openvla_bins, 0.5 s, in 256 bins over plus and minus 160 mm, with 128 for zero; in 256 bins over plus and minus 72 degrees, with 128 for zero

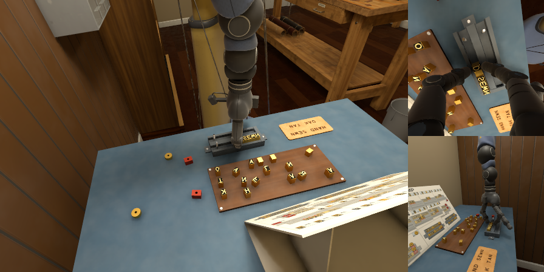R 110 6 690, 10 73 68, 23 -68 70, 73, tips 0 -22 177, 15 21 178, -15 125 156. Base. Camera 528, -10 -73 -68

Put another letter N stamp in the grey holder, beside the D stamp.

132 115 109 129 135 134 122 128 128 128 128 128 128 128 128 128 128 128 128
